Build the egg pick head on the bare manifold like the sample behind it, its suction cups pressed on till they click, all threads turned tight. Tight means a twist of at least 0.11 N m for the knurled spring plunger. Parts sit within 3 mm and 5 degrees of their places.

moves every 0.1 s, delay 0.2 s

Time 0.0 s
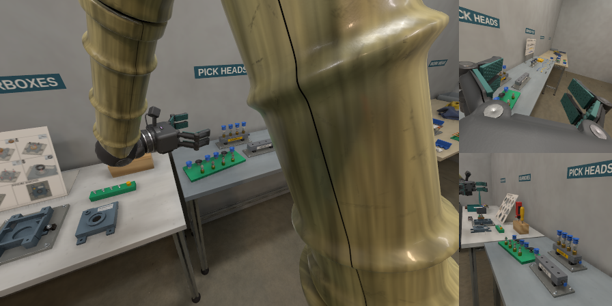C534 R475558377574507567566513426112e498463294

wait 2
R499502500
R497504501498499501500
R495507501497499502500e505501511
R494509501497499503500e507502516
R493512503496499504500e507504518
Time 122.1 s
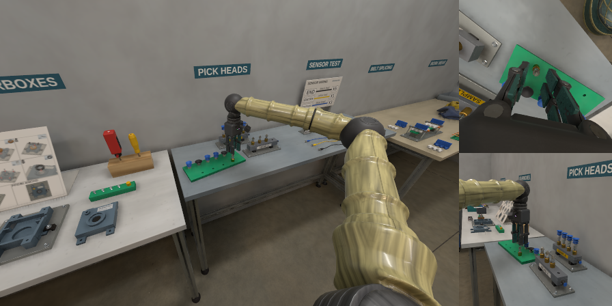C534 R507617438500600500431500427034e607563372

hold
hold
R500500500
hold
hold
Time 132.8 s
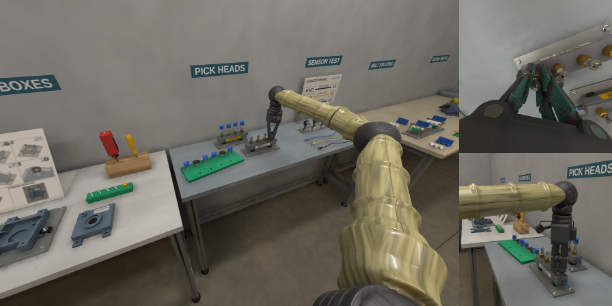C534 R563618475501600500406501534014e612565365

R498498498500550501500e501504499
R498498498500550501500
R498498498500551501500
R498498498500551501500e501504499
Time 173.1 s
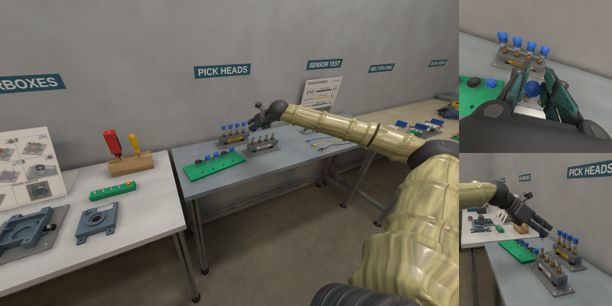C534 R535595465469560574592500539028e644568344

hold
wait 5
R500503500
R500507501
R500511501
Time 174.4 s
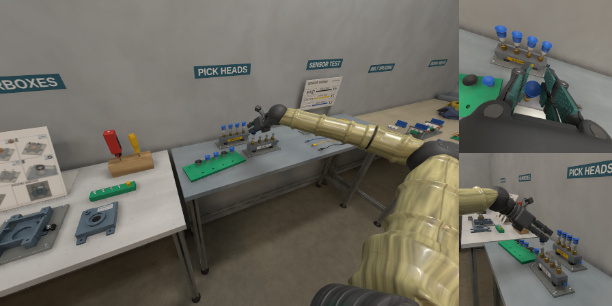C534 R535601465469560574592499539028e644569344

R499505499
R499503499
hold
hold
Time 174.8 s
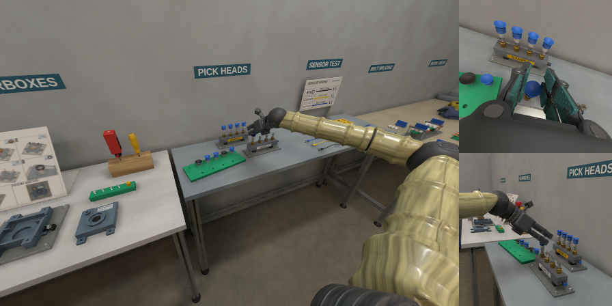C534 R535604465469560574592499539028e644570344

hold
R499504500
R499508500
R499512501
R499516501
R499516501498500500500
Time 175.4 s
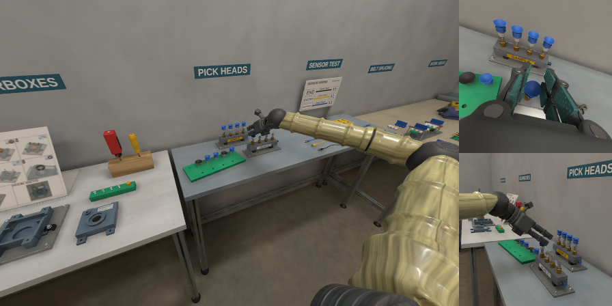C534 R535604466469559574592499539028e644570345

hold
hold
R499509500e500506501
R499502499e500502500
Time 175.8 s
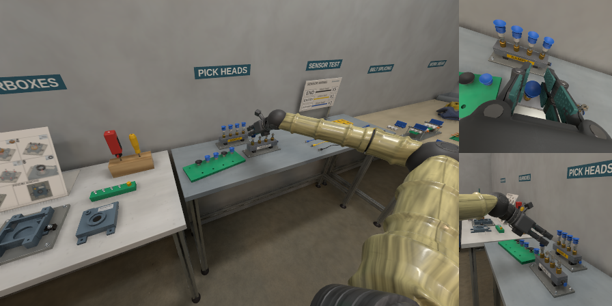C534 R535605467468559574592499540028e644570345

R499498499e500499500
R499496499
R499495498
hold
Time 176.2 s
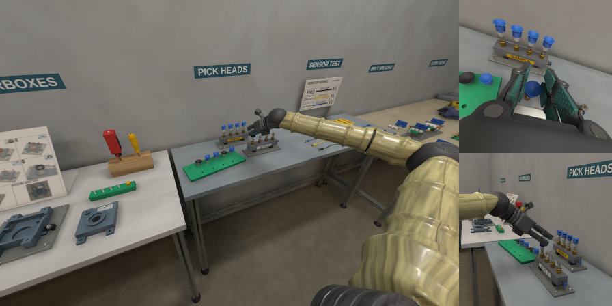C534 R535604466469560573592500539028e644570344

hold
R499497499500500500510
R499498499
R499499499
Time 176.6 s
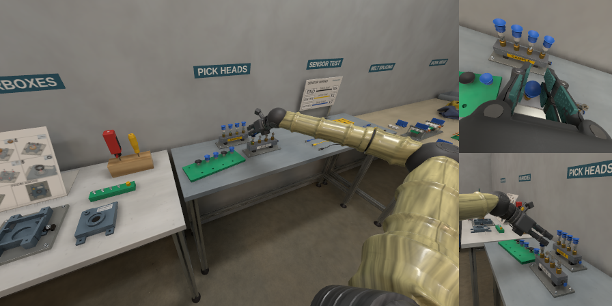C534 R535604465469561573592500539028e643570344

hold
hold
hold
hold
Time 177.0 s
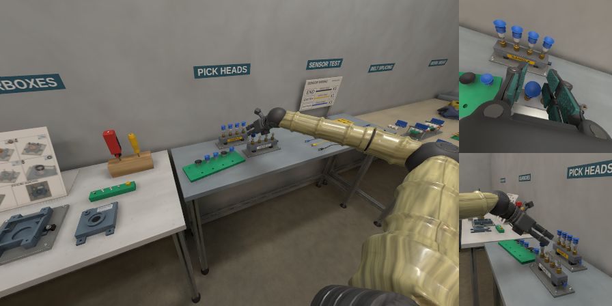C534 R535604466469560573592500539038e643570344

hold
R499488499
R496477497
R483478487501499500500
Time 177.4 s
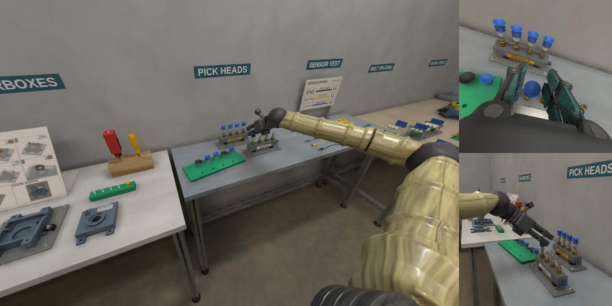C534 R535604466469561573592500539038e643570344

R469487477501497500500
R461497472500497500500
R460506471499497500500
R460511472500497500500
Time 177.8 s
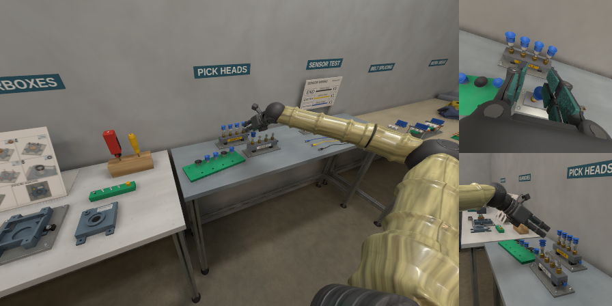C534 R526596459466560573591500542038e641567346

R460513472500497500500e487498513
R461515473500497500500
R460516473500496500500
R460516473500496500500
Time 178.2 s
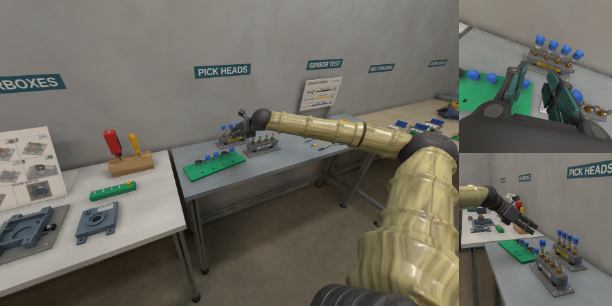C534 R511600449464560572589500545038e638566350

R460517474499497500500
R461518476499497500500
R461518477500497500500e475497519
R466517482500498500500e476501518
